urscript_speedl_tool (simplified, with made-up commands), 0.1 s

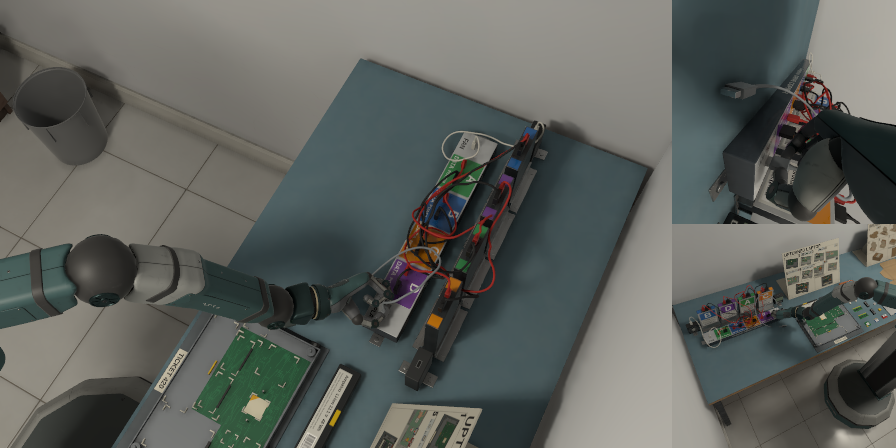R 0 1379 497, 76 52 -39, 48 -5 88, 4, tips 17 33 106, 18 59 108, 7 45 63. Base. Camera 1431, -7 89 45, 100 7 0

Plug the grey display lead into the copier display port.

speedl(in_tool([0.000, 0.000, 0.000, 0.00, 0.00, 0.00]), a=5)
rq_move(255)
set_thumb([0.000, 0.000, 0.000])
set_index([0.000, 0.000, 0.000])
set_middle([0.000, 0.000, 0.000])
set_base([0.000, 0.000, 0.00])
